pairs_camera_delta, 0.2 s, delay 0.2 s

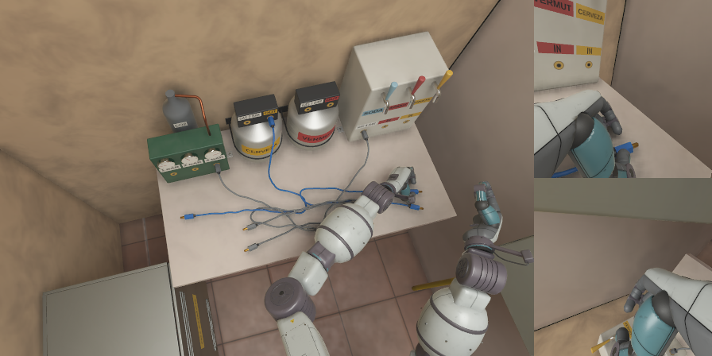R 576 9 945, -10 -99 12, 63 3 77, 17, tips 24 32 133, 25 85 136, 9 54 93. L 542 42 1306, 67 40 63, -20 91 -36, 16, tips 25 -33 133, 26 -84 135, 9 -54 93. Base. Camera 1243, 0 -37 -93

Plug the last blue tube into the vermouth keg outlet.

R: position x=+0 y=+0 z=+0 grip=+1 thumb thumb_x=+0 thumb_y=+0 thumb_z=+0 index index_x=+0 index_y=+0 index_z=+0 middle middle_x=+0 middle_y=+0 middle_z=-1 | L: position x=+1 y=+1 z=+12 rotation rx=+0.1 ry=-0.1 rz=-0.1 grip=-1 thumb thumb_x=+0 thumb_y=+0 thumb_z=+0 index index_x=+0 index_y=+1 index_z=+0 middle middle_x=+0 middle_y=+0 middle_z=-1 | base forward=+0 left=+0 turn_left=+0.0
